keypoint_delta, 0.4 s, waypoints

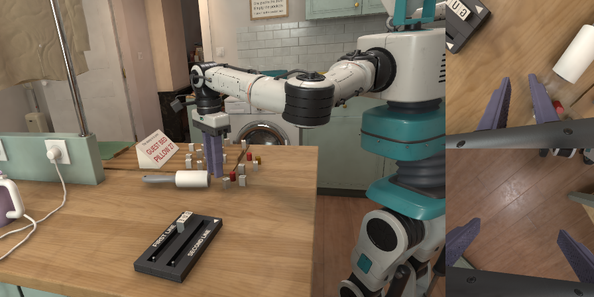R 700 259 1364, 0 100 0, -89 0 -46, 128. L -50 344 785, 0 100 -1, -50 0 87, 30. Base. Camera 433, -3 34 94, 100 8 0

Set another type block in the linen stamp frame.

R500500500 L523502614522501508481501495 B500500500
